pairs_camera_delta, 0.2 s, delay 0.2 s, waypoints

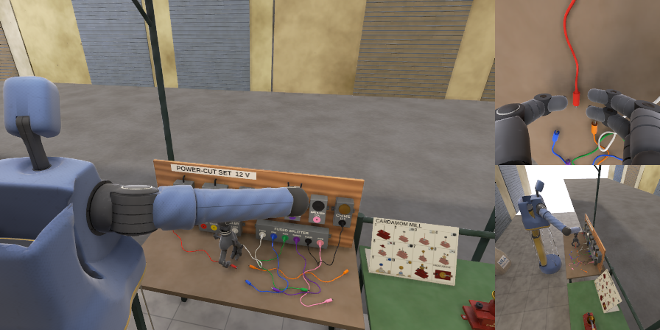R -81 505 1569, 14 92 38, 55 -39 74, 30, tips 0 -27 158, 15 25 160, -15 25 160. Base. Camera 1197, -1 -89 -46

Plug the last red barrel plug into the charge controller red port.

position x=+0 y=+4 z=+1 rotation rx=+0.1 ry=-1.0 rz=-0.2 grip=-1 thumb thumb_x=+0 thumb_y=+0 thumb_z=+0 index index_x=+0 index_y=-1 index_z=+0 middle middle_x=+0 middle_y=-1 middle_z=+0 | base forward=+0 left=+0 turn_left=+0.0
